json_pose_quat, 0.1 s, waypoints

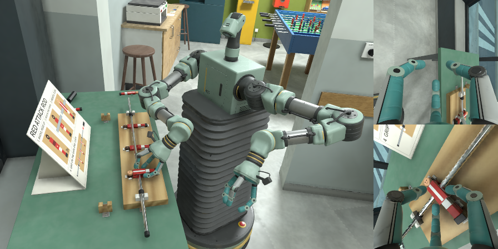R 533 123 886, 65 -20 -74, -71 21 -68, 45, tips 0 -30 146, 27 16 147, -27 15 147. L 383 504 962, 68 24 -70, 66 23 72, 49, tips 0 32 147, 28 -16 147, -28 -16 147. Base. Camera 922 985 1695, -48 -70 -53, -84 54 6
{"right": {"position": [0.533, 0.123, 0.886], "rotation": [0.214, -0.557, 0.747, -0.293], "gripper": 0.045, "thumb": [0.000, -0.030, 0.146], "index": [0.027, 0.016, 0.147], "middle": [-0.027, 0.015, 0.147]}, "left": {"position": [0.383, 0.504, 0.962], "rotation": [0.226, 0.533, 0.751, 0.318], "gripper": 0.049, "thumb": [0.000, 0.032, 0.147], "index": [0.028, -0.016, 0.147], "middle": [-0.028, -0.016, 0.147]}, "base": [0.000, 0.000, 0.000]}

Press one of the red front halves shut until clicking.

{"right": {"position": [0.533, 0.123, 0.899], "rotation": [0.209, -0.556, 0.749, -0.294], "gripper": 0.043, "thumb": [0.000, -0.029, 0.146], "index": [0.026, 0.015, 0.146], "middle": [-0.026, 0.015, 0.147]}, "left": {"position": [0.383, 0.503, 0.963], "rotation": [0.225, 0.535, 0.750, 0.317], "gripper": 0.050, "thumb": [0.000, 0.033, 0.147], "index": [0.029, -0.017, 0.147], "middle": [-0.029, -0.017, 0.147]}, "base": [0.000, 0.000, 0.001]}
